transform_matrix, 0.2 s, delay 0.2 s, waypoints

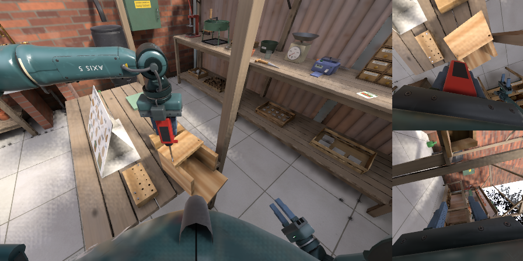R 315 -326 15, 91 41 0, -1 2 100, 51. L 433 94 321, 0 -1 -100, 1 -100 1, 42. Base. Head 0 44. Camera 109 0 633, 72 0 -69, 0 -100 0
right matrix: -0.413 -0.011 0.911 0.315 0.910 0.020 0.413 -0.326 -0.023 1.000 0.002 0.015; gripper: 0.051
left matrix: 1.000 0.012 -0.002 0.433 0.012 -1.000 -0.010 0.094 -0.002 0.010 -1.000 0.321; gripper: 0.042
base: 0.000 0.000 0.000
head: 0.000 0.768

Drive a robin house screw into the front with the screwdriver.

right matrix: -0.418 -0.006 0.908 0.316 0.908 0.023 0.418 -0.326 -0.024 1.000 -0.004 0.015
left matrix: 1.000 0.002 -0.004 0.433 0.002 -1.000 -0.008 0.095 -0.004 0.008 -1.000 0.305; gripper: 0.032
